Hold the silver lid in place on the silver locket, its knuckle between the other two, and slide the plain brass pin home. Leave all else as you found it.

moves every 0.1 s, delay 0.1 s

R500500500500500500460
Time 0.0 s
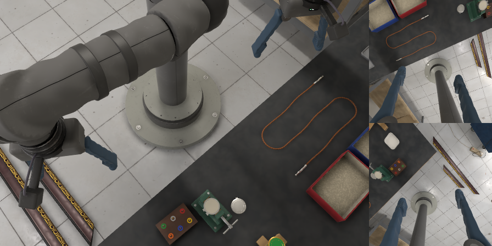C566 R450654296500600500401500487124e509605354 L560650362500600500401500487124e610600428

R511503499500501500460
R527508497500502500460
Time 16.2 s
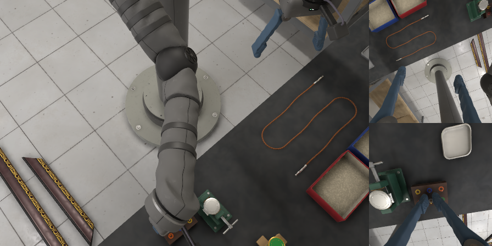C566 R497714278500600500423500436010e498662360 L560650362500600500401500487124e610600428

hold
hold
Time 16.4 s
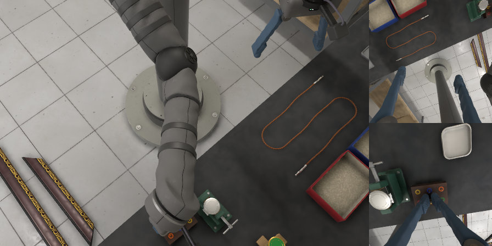C566 R497714278500600500423500436003e498662360 L560650362500600500401500487124e610600428

R500500500500500500495
hold
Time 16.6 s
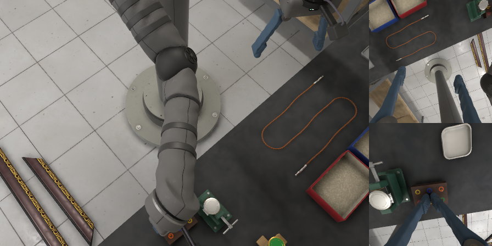C566 R497714278500600500423500436000e498662360 L560650362500600500401500487124e610600428

hold
hold
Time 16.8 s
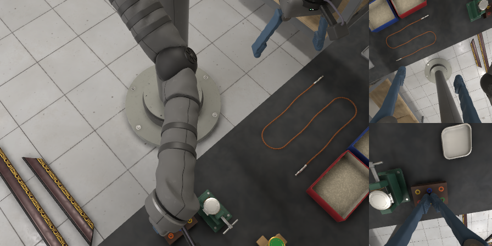C566 R497714278500600500423500436000e498662360 L560650362500600500401500487124e610600428

hold
R500499500501500501500
R500499500502500502500
R500497500
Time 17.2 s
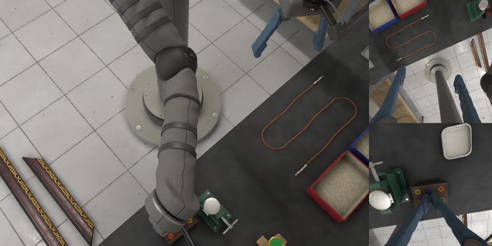C566 R497714278499600501423500436000e498661360 L560650362500600500401500487124e610600428

R500496500
hold
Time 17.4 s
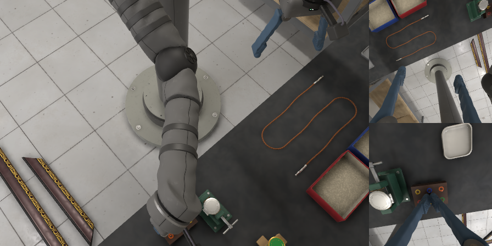C566 R497713278498600502423500436000e498660359 L560650362500600500401500487124e610600428

hold
R500500500501500500500
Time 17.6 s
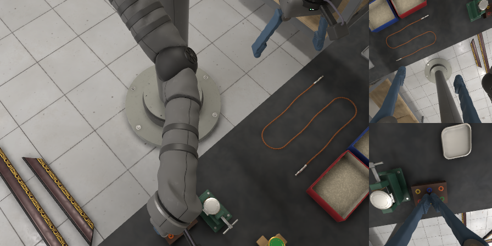C566 R497713278498600502423500436000e498660359 L560650362500600500401500487124e610600428

hold
hold
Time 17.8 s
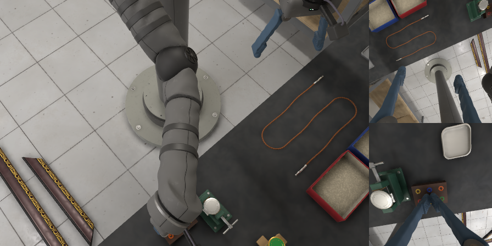C566 R497713278498600503423500436000e498660359 L560650362500600500401500487124e610600428

R500500500
hold
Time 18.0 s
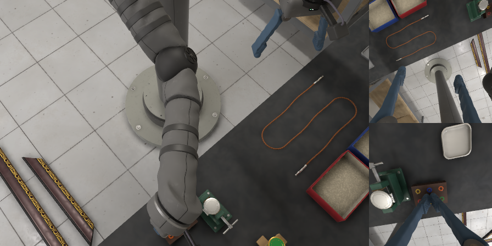C566 R497713278498600503423500436000e498660359 L560650362500600500401500487124e610600428

hold
hold
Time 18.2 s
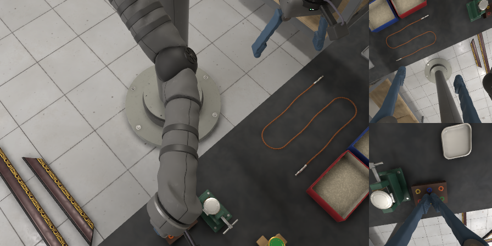C566 R497713278498600503423500436000e498660359 L560650362500600500401500487124e610600428

R500495500 L496504492499500501460
R500489500500501499500 L491508482498500501460
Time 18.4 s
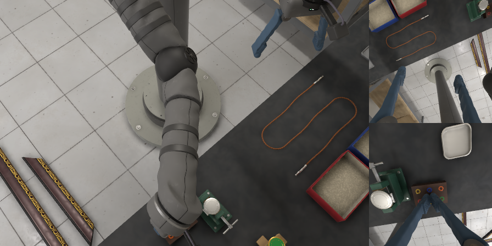C566 R497712278498600503423500436000e498659359 L559650362500600500401500487124e609600427

R501485500499504494500 L486513472496500502460
R502483501499508489500 L483515466495500503500
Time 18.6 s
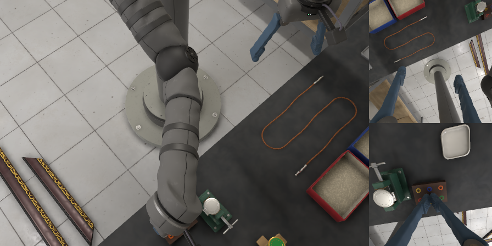C566 R497710278500600503422502437000e499658359 L557652358499600498401499487110e607602425

R503484502499512484500 L481517462494500503460
R504486502499513482500 L480518460494500503460e479527479
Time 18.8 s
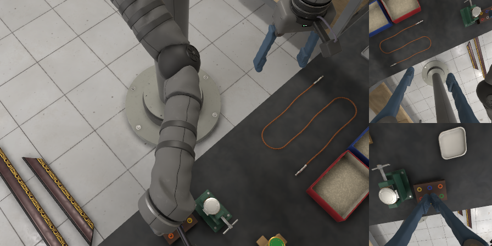C566 R497707278508600501419508442000e501657359 L554654352497600496401496487084e604605421

R503489503499514481500 L479519459493500503460
R503490503499514481500 L479519460493500504460
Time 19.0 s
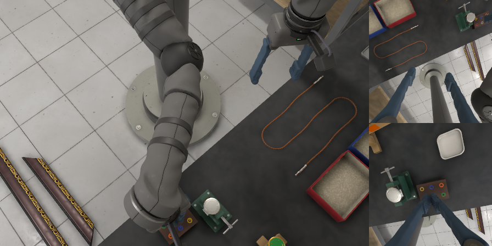C566 R498705278519598499416516448000e502656359 L551658345495600493401494487052e600610418

R504491504499514480500 L480519460493500504460
R505492505499513480500 L480519459492500504463
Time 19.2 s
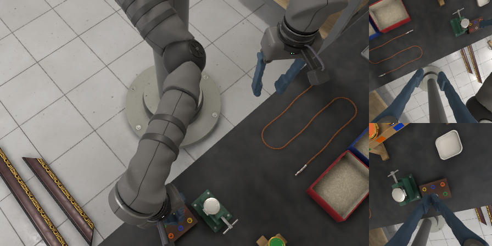C566 R498704279530595497414525455000e504655360 L548661339493599490401491488021e596614414

R504493505499513481500e508497505 L480520459492500504500
R504494506499514481500 L480519459491500504500
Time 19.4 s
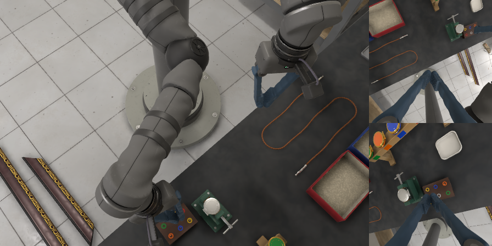C566 R499702280540591493415535461000e505654361 L544664332490599486401489488000e592617412

R504496506499514481500 L480520460491500504500
R505496506499514480500 L480520460491500505500
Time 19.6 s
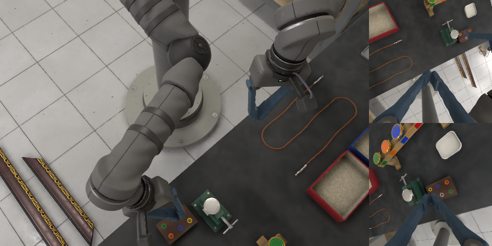C566 R500702281549586489416543468000e506653362 L541667325488598482402486489000e587621409

R505496506499513480500 L480520460490500505500
R505497506499514480500 L480520460490500505500
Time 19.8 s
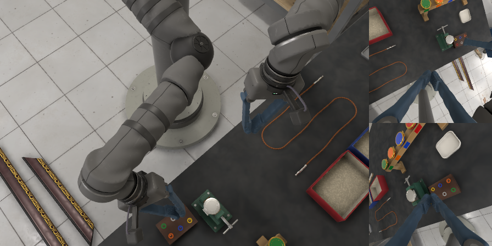C566 R501701282558580484419553474000e508652363 L538670319485596477402482489000e583624407

R505498506499514480500 L479521460489500506500
R505499506498514480500 L480521460489500506500
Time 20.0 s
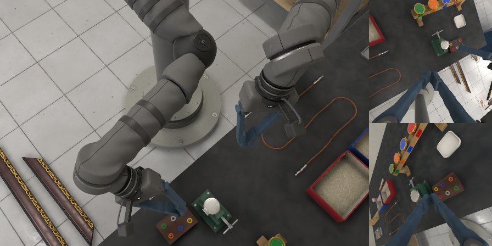C566 R501701283565573478424562480000e509651364 L534674313482594473403479491000e579627406

R505499505498514481500 L480522460488499507500
R505499505498514481500 L480522460487499507500
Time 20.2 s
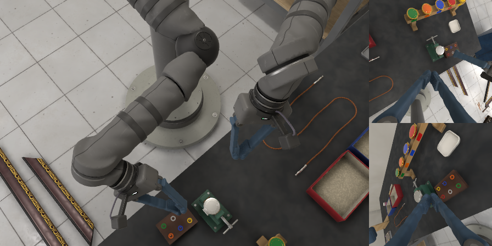C566 R502700284571565472430570485000e511651365 L531677306478592467404474492000e574630405

R505500505499513480500 L480523461486499507500
R505500505499513480500 L481523462485500508500
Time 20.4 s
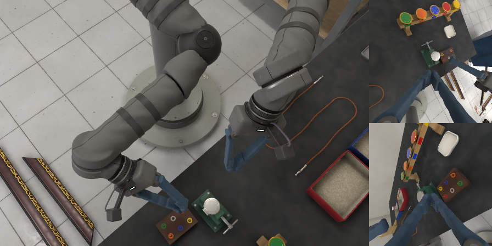C566 R503700285575557465437577489000e512650366 L527681300475589461405470493000e570633404

R505500505499514480500 L483522465485500508500
R505500504498514480500 L485521469484500508500
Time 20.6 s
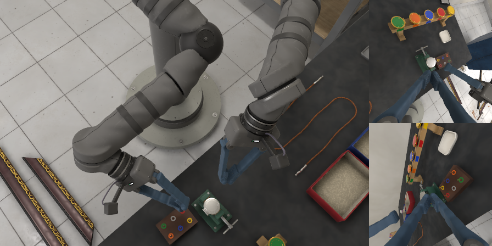C566 R504700285578548459446584493000e513649367 L524685294471584455406465496000e567636404

R505501504498514481500 L487519473484499508500
R505502503498514480500 L488517477484499509500
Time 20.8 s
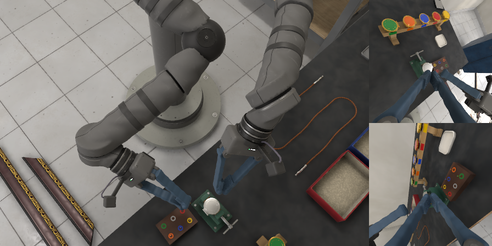C566 R505700286579538452455589496000e514649368 L522688289467579448408461499000e565640404

R505502502498514480500 L490516481484499509500
R505502501499514480500 L492516484485500509500
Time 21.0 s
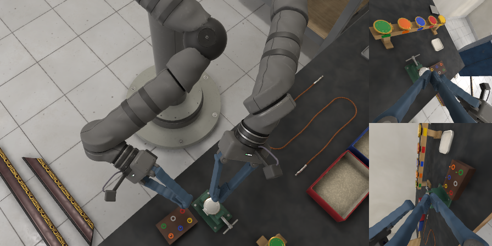C566 R506701286579528446465594498000e515649369 L520691286463572442410456502000e564644405

R505502501499514481500 L494516488488500507500
R505502500498514481500 L496515490491500505500
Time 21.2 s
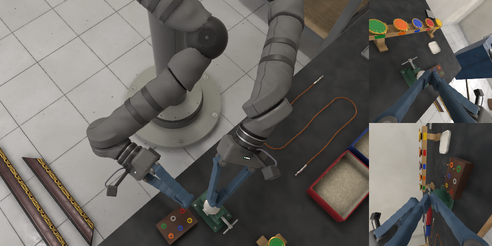C566 R507701286577519439476597500000e516650371 L519694284460566437412452506000e564648407

R505502499498514481500e504497503 L497514494
R505502497498513481500e501492496 L499513496
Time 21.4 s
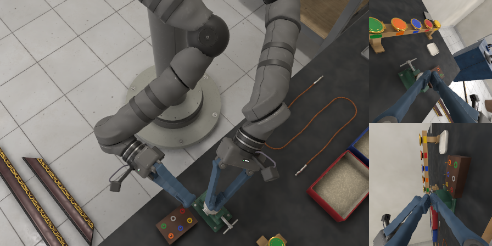C566 R507701286574510433486599500000e516650372 L518696283458563434413451508000e562650407

R507503495499510485500e500491494 L500510498
R509504493 L499507499
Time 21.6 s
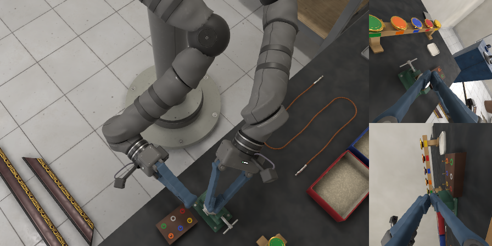C566 R508702286569502428497600500000e516648371 L518698282458562434413451508000e561651407

R508504495500503496500 L499504500
R505502497
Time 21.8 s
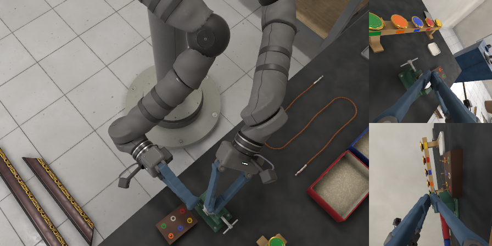C566 R510703285568500427500600500000e516648370 L518699282458562434414450508000e561651407

hold
hold
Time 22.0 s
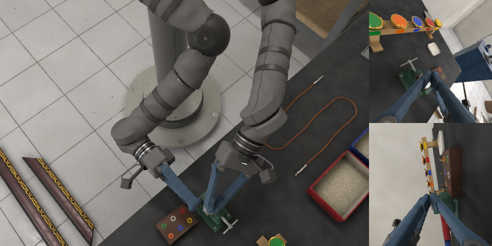C566 R510703284568500426500600500000e516648371 L518699282458562433414450508000e561651407

hold
R501500498
R502499496
